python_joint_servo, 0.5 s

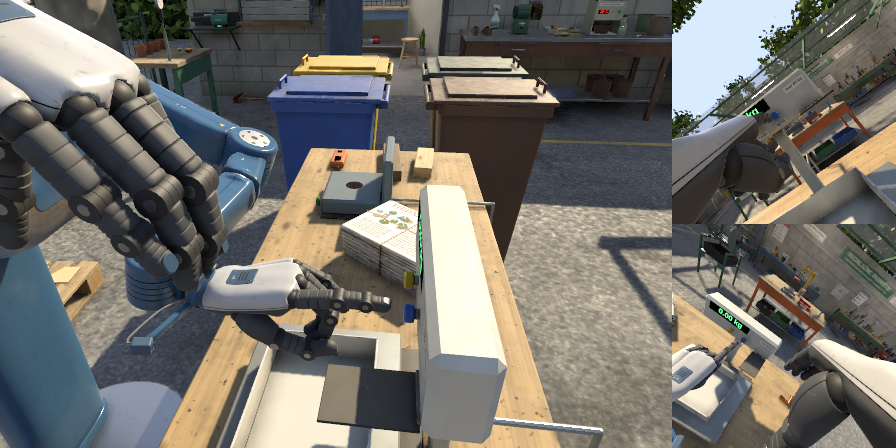R joints 1 115 18 112 103 -65 31, 621 -486 551, 0 0 -100, 100 0 0, 136, tips 21 -15 175, 30 148 177, 6 149 178, -18 150 173, -40 147 146. L joints 68 -5 -91 90 -9 -96 90, 749 -281 229, 64 1 -77, -77 0 -64, 17, tips 35 -90 156, 38 -204 137, 7 -54 149, -14 -51 144, -39 -106 155. Torso joints 481. Camera 840 -755 731, -13 85 -51, 99 14 -2
right.servo_j([0.025, 2.010, 0.319, 1.953, 1.792, -1.128, 0.536])
right.gripper.move(0.136)
right.move_thumb(0.021, -0.015, 0.175)
right.move_index(0.030, 0.148, 0.177)
right.move_middle(0.006, 0.149, 0.178)
right.move_ring(-0.018, 0.150, 0.173)
right.move_little(-0.040, 0.147, 0.146)
left.servo_j([1.193, -0.093, -1.591, 1.573, -0.153, -1.677, 1.578])
left.gripper.move(0.017)
left.move_thumb(0.035, -0.090, 0.156)
left.move_index(0.038, -0.204, 0.137)
left.move_middle(0.007, -0.054, 0.149)
left.move_ring(-0.014, -0.051, 0.144)
left.move_little(-0.039, -0.106, 0.155)
torso.move(0.481)

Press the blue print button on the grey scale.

left.servo_j([1.191, -0.114, -1.587, 1.535, -0.159, -1.656, 1.579])
left.move_ring(-0.014, -0.051, 0.145)
left.move_little(-0.039, -0.107, 0.155)
